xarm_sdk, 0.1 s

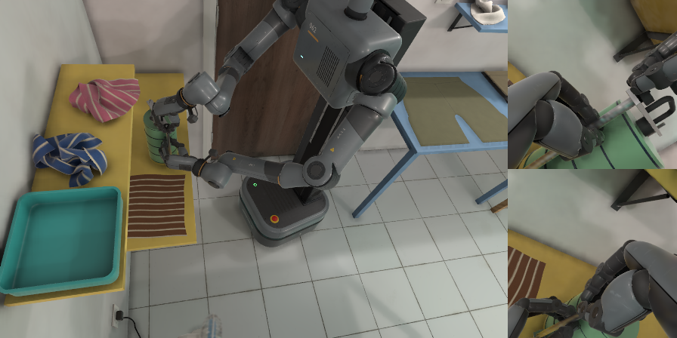R 621 -65 232, 5 -2 -100, 82 -57 6, 6, tips 21 35 122, 24 50 122, 6 66 126, -14 43 56. L 615 -79 150, 2 -100 1, -100 -2 0, 0, tips 17 -41 122, 24 -52 124, 6 -52 123, -13 -55 120. Base. Camera 768 619 1026, -36 -45 -82, -88 45 14
right.set_servo_cartesian([620.7, -64.5, 232.1, 176.7, -0.6, 55.2])
right.set_gripper_position(54)
right.move_thumb(20.5, 35.3, 122.0)
right.move_index(23.8, 49.7, 122.1)
right.move_middle(5.6, 66.1, 126.4)
right.move_ring(-13.5, 42.6, 56.0)
left.set_servo_cartesian([615.3, -78.5, 149.7, -20.9, -89.3, 112.2])
left.set_gripper_position(0)
left.move_thumb(17.3, -41.1, 122.4)
left.move_index(24.0, -52.4, 123.7)
left.move_middle(5.6, -51.7, 123.0)
left.move_ring(-13.3, -54.8, 119.9)
base.move(0.0, 0.0, 0.0)

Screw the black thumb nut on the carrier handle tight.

right.set_servo_cartesian([619.1, -66.3, 231.3, 177.1, -0.3, 55.0])
right.set_gripper_position(82)
right.move_thumb(20.1, 34.0, 122.2)
right.move_index(23.8, 52.6, 122.1)
right.move_middle(5.6, 66.9, 125.9)
right.move_ring(-13.4, 42.5, 56.2)
left.set_servo_cartesian([617.1, -75.5, 148.7, -4.8, -89.5, 96.1])
left.move_thumb(22.3, -64.4, 111.8)
left.move_index(23.0, -38.3, 117.4)
left.move_middle(5.6, -52.6, 124.8)
left.move_ring(-13.3, -49.5, 117.8)
